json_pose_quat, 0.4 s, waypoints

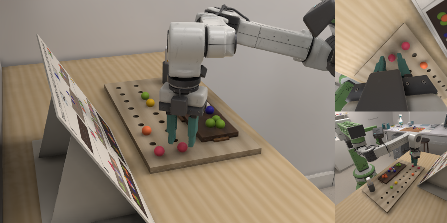R 831 288 53, 0 0 -100, 93 -37 0, 35. Camera 954 1120 532, -10 -89 -44, -99 10 1
{"arm": {"position": [0.831, 0.288, 0.053], "rotation": [0.001, 0.828, 0.560, 0.000], "gripper": 0.035}}

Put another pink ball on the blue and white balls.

{"arm": {"position": [0.831, 0.287, 0.033], "rotation": [0.001, 0.829, 0.560, 0.000], "gripper": 0.020}}
